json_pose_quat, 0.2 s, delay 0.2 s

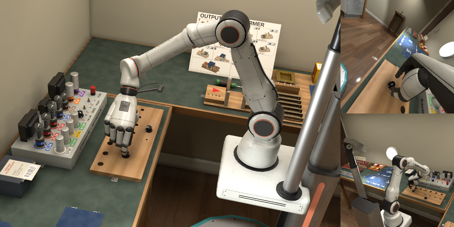R 545 88 65, 0 5 -100, -2 100 5, 21, tips 21 37 177, 22 96 178, 9 62 105, -14 57 94, -30 55 85. Base. Camera 232 1339 1152, 10 -81 -58, -98 -19 9
{"arm": {"position": [0.545, 0.088, 0.065], "rotation": [0.001, 0.009, -1.000, -0.027], "gripper": 0.021, "thumb": [0.021, 0.037, 0.177], "index": [0.022, 0.096, 0.178], "middle": [0.009, 0.062, 0.105], "ring": [-0.014, 0.057, 0.094], "little": [-0.030, 0.055, 0.085]}, "base": [0.000, 0.000, 0.000]}

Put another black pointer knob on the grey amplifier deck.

{"arm": {"position": [0.546, 0.089, 0.041], "thumb": [0.021, 0.036, 0.177], "index": [0.022, 0.095, 0.177], "ring": [-0.014, 0.058, 0.094], "little": [-0.030, 0.055, 0.084]}}
